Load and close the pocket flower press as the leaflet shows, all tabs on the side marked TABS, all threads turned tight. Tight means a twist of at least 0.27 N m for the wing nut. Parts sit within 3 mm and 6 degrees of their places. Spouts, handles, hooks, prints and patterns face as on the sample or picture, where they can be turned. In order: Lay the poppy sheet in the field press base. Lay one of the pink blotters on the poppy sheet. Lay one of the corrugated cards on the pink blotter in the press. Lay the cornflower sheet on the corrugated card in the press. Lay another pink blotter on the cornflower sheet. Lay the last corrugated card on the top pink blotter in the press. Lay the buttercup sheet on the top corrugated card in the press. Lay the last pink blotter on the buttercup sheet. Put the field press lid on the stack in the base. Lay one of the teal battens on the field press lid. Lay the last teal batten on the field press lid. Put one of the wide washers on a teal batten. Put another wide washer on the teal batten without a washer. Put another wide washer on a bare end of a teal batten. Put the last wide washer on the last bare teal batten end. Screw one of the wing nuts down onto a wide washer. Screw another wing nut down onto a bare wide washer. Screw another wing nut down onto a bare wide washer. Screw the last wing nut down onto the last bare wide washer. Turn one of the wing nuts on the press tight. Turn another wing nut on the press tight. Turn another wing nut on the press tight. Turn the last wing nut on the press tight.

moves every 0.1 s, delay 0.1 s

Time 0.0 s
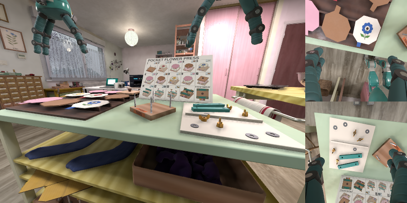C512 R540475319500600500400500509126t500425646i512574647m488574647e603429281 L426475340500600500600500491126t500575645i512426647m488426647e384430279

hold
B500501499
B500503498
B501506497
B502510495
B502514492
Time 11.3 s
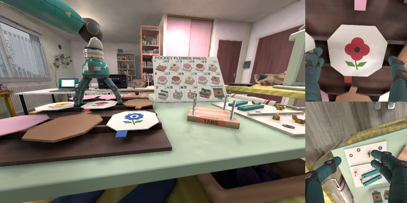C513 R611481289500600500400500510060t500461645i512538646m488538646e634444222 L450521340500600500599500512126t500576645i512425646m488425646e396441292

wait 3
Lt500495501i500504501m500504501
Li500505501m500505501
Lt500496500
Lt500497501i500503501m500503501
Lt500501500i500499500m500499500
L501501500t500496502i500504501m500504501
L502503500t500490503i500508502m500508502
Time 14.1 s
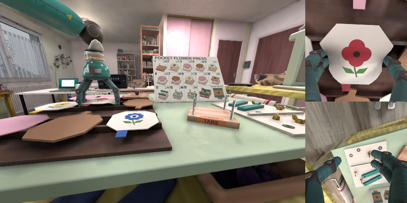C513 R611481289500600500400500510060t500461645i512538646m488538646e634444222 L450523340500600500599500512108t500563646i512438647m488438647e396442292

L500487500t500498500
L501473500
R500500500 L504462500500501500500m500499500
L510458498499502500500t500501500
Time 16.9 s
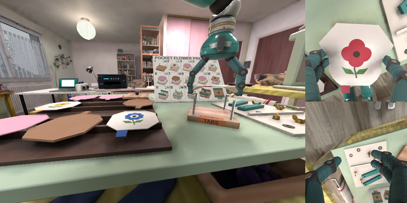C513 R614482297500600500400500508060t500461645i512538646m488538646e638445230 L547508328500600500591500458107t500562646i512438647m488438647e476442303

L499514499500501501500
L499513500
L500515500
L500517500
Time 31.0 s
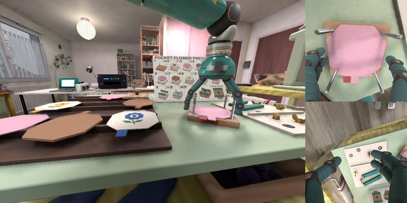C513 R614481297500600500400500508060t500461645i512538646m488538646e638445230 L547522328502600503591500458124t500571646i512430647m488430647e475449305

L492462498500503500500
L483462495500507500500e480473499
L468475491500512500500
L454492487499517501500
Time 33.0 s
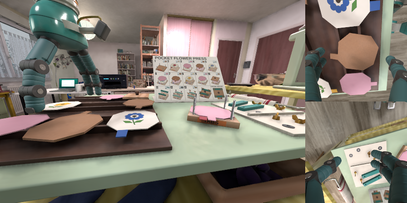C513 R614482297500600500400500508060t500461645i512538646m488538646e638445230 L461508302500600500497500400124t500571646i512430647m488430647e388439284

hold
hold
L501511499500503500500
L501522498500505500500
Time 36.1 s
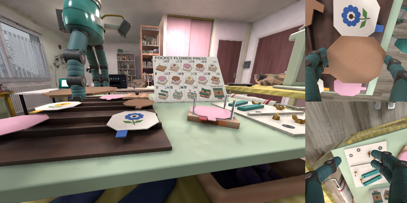C513 R614482297500600500400500508060t500461645i512538646m488538646e638445230 L473504305500600500528500404113t500566646i512435647m488436647e397435291

L539500513500461500500e538491518
L539500513500461500500
L539500513501462500500
L539500513501462500500
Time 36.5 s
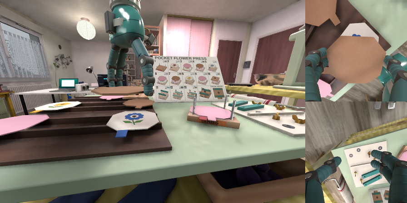C513 R614482297500600500400500508060t500461645i512538646m488538646e638445230 L490504311499600499577500436113t500565646i512435647m488436647e415432300

L540500514501461499500e541494508
L541500514500462499500e542493505
L541500513500462500500
L540500513501462500500
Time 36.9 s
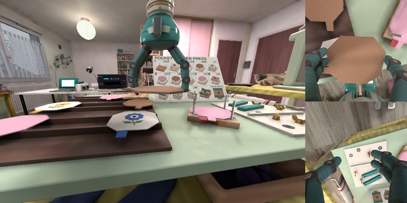C513 R611481289500600500400500510060t500461645i512538646m488538646e634444222 L506504312500600499599500487113t500565646i512435647m488436647e431429300

L539500513501462500500
L538500513500461499500
L538500513500461499500
L538500513501462500500e543501492
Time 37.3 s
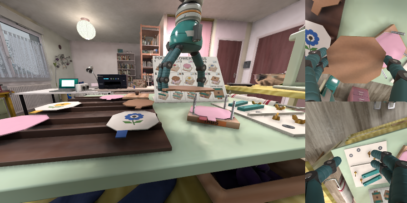C513 R611482289500600500400500510060t500461645i512538646m488538646e634444222 L523504317500600499589500545113t500565646i512435647m488436647e450430300

L539500513501463500500
L538502513501464500500
L528508510500473500500
L518513506500483500500
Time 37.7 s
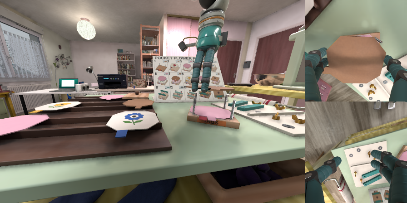C513 R614482297500600500400500508060t500461645i512538646m488538646e638445230 L542505329500600500551501586113t500566646i512435647m488436647e471433301

L508509503501492499500
hold
hold
L500500500
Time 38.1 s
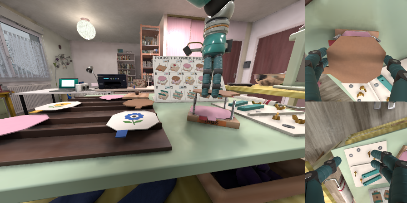C513 R614482297500600500400500508060t500461645i512538646m488538646e638445230 L545508330500600500542500591113t500565646i512435647m488436647e477437301

L500501500
L500506500
L499512501499501501500
L499514501
L500513500
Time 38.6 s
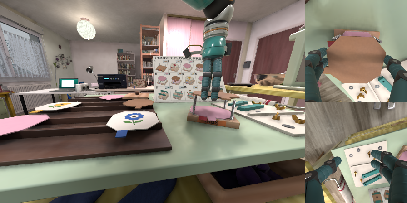C513 R614482297500600500400500508060t500461645i512538646m488538646e638445230 L545511330500600500542500591113t500565646i512435647m488436647e477438301

L500514500
L500516500
L500517500
L500517500
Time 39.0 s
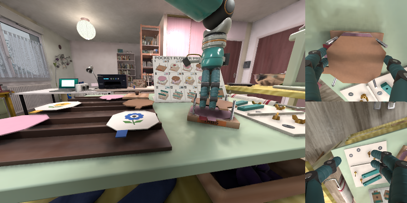C513 R614482297500600500400500508060t500461645i512538646m488538646e638445230 L545517330500600499543501590113t500565646i512435647m488436647e478441302

L500511500
hold
hold
hold
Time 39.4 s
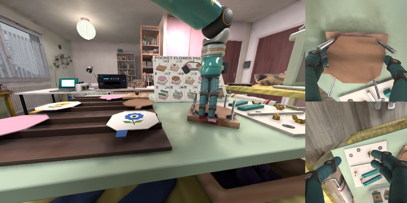C513 R614482297500600500400500508060t500461645i512538646m488538646e638445229 L545522330500600499543501590113t500565646i512435647m488436647e478444303

Lt500498500i500502500m500503500
Lt500499500i500500501m500499500
Lt500501500i500498500m500498500
Lt500503500i500497500m500497500
Lt500504500i500496500m500497500
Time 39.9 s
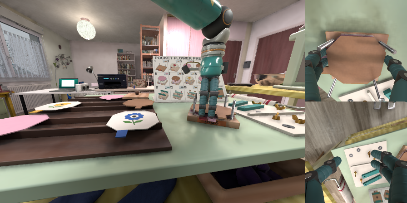C513 R614482297500600500400500508060t500461645i512538646m488538646e638445230 L545522330500600499543501590115t500566646i512434647m488434647e478444303

Li500497500
Lm500497500
hold
Lm500499500
hold
Lm500501500
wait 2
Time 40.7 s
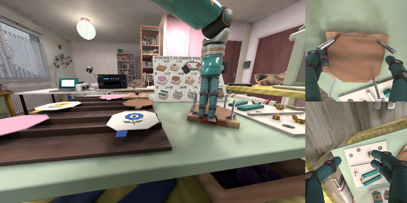C513 R614482297500600500400500508060t500461645i512538646m488538646e638445230 L545522330500600499543501590123t500570646i512431647m488431647e478444303

L500486500
L499471500500501500500
L491462497500505500500m500499500
L480463493500511500500
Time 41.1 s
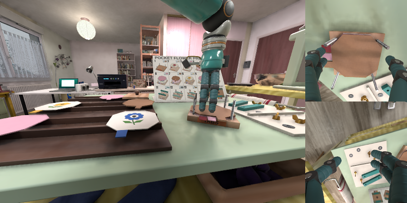C513 R614482297500600500400500508060t500461645i512538646m488538646e638445229 L545516330500600499543501590123t500570646i512431647m488431647e477441302

L465477488500518499500
L453493484500525500500t500501500e449477505
L448500482500528500500
L448500482500528500500
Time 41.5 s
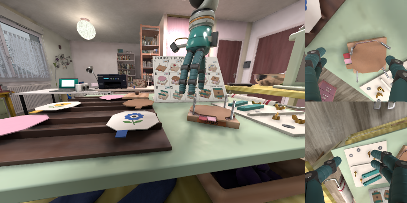C513 R611481289500600500400500510060t500461645i512538646m488538646e634444222 L528505319500600500567500574123t500571646i512431647m488430647e458429299

L447500482499527501500
L447500481499527501500
L448501481499528501500e449498493
L452503483500526501500e453499490
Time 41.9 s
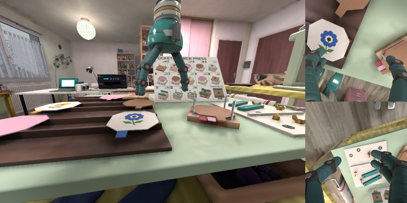C513 R611482289500600500400500510060t500461645i512538646m488538646e634444221 L505506312500600500592500540124t500571646i512431647m488430647e434426299

L465508487500519500500
L479513492499512500500
L490510497
hold
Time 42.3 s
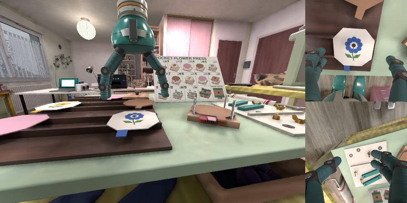C513 R614482297500600500400500508060t500461645i512538646m488538646e638445230 L491509311501600500599499513124t500571646i512431647m488430647e420427300

hold
hold
L500512499
L500523499500499500500
